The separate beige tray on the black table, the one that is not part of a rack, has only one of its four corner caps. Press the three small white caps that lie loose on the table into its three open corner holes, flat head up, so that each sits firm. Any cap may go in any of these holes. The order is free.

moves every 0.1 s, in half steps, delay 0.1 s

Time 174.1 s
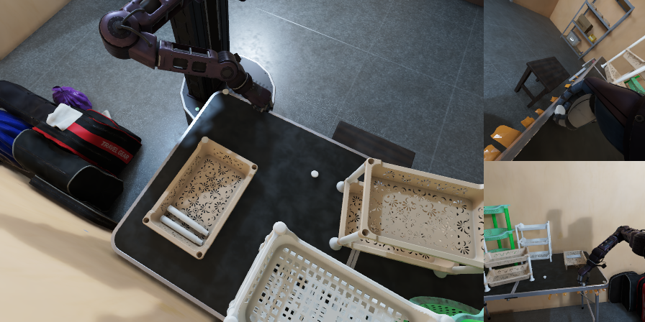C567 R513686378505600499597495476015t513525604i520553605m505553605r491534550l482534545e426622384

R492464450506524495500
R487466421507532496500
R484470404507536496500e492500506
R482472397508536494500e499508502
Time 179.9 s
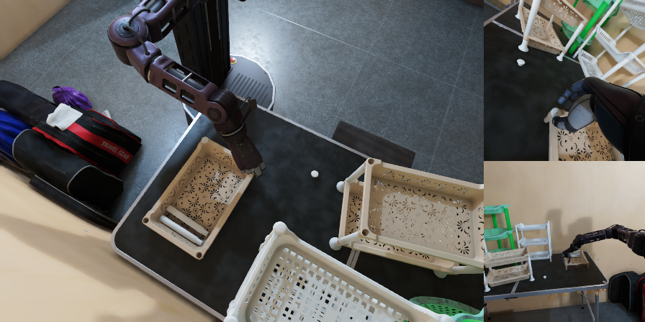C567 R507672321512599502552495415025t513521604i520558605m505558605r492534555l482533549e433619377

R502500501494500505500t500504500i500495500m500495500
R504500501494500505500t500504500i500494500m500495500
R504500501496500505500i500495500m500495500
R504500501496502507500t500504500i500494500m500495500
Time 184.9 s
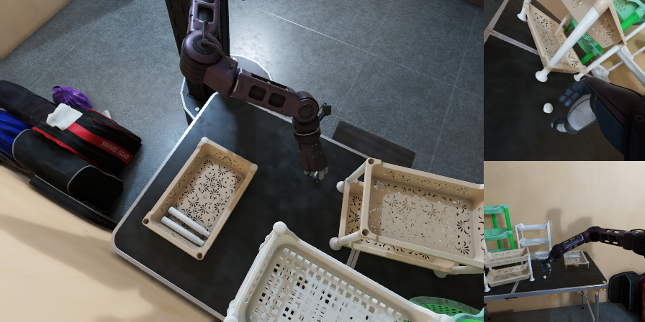C567 R550680321502600495542495409034t513516605i520563605m505563605r491533555l482533550e475618364

R514514502
hold
hold
hold
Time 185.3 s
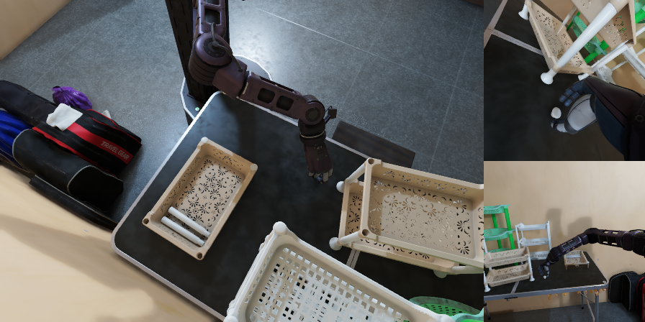C567 R553683321502600495540495409034t513516605i520563605m505563605r491533555l482533550e480619364

hold
R499496502
hold
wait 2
R500508500
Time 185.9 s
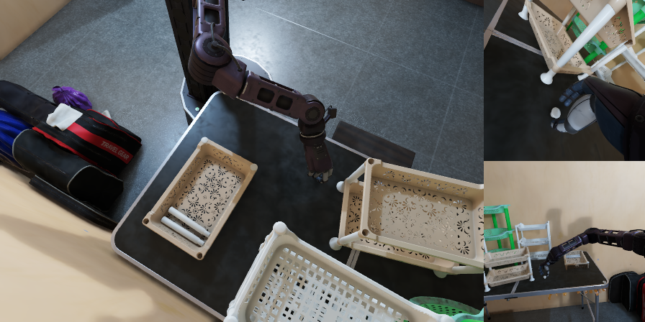C567 R552682321502600495540495409034t513516605i520563605m505563605r491533555l482533550e479619364

R499516498
R499518498
R499516502
R499510502
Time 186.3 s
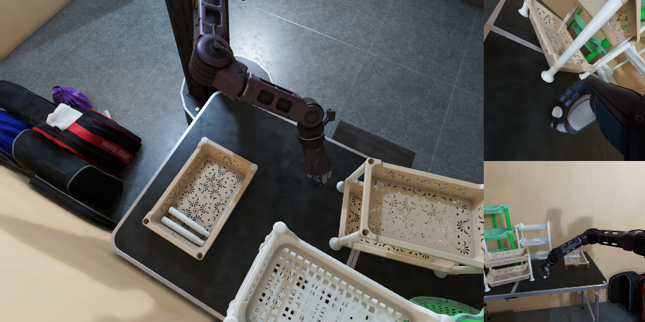C567 R552685320502600495540495409034t513516605i520563605m505563605r491533555l482533550e480620364

hold
hold
hold
Rt500507500i500490500m500495500
hold
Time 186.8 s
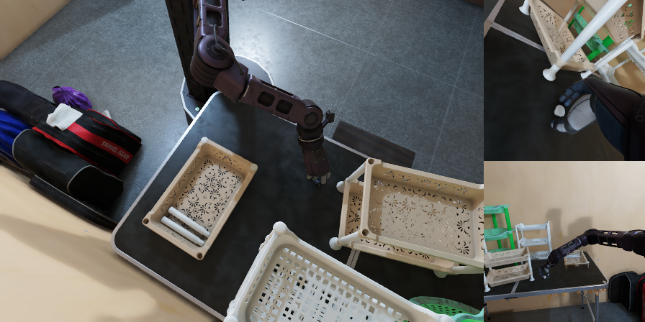C567 R552686320502600495540495409034t513516605i520562605m505563605r491533555l482533550e481621364

Rt500507500i500495500m500495500
Rt500506500i500497500m500495500
Rt500501500i501500500m500499500
Rt500505498i500496499m500497499r500500499l500500499
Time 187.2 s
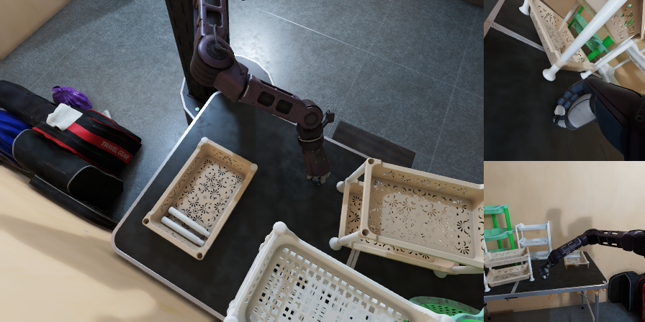C567 R552686320502600495540495409018t513524605i520554605m505556605r491533555l482533550e481621364

Rt500505498r500500498l501500498
Rr500500497
Ri499497500m500498500l501500498
Rr500501498
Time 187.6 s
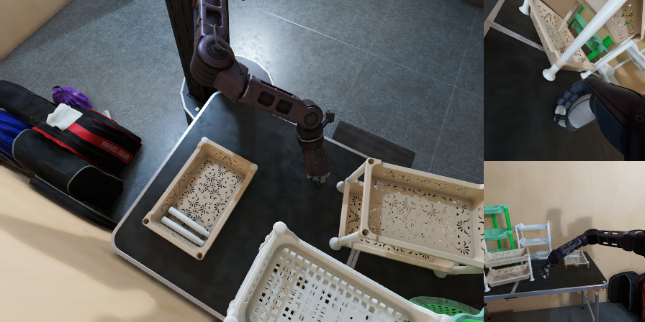C567 R552686320502600495540495409016t513525604i520553605m505555605r491533553l482533548e481621364

Rt501503500l500501499
Ri500496499l500501499
hold
hold
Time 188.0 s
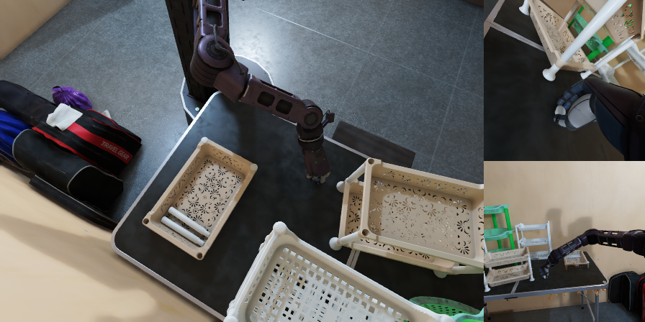C567 R552686320502600495540495409016t513525604i520552605m505554605r491534552l482534547e481621364

R489482503498504499500
R473468501496506499500
R452464486494508498500
R432470468492512498500
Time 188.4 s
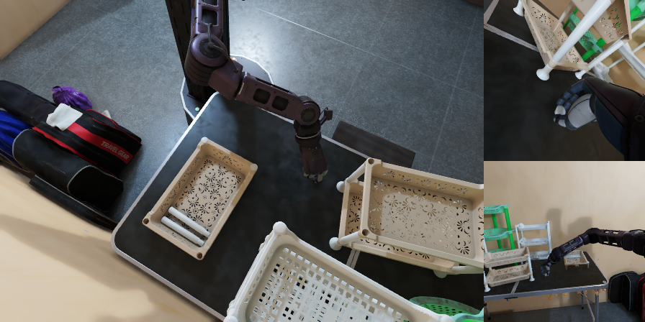C567 R548682320502600493538493408016t513525605i520552605m505554605r491534552l482534547e477620364

R423474455492514498500
R419476450492514498500t501506499m500498499r500500499l500500499
R415478447492514500500
R415480447490514499500
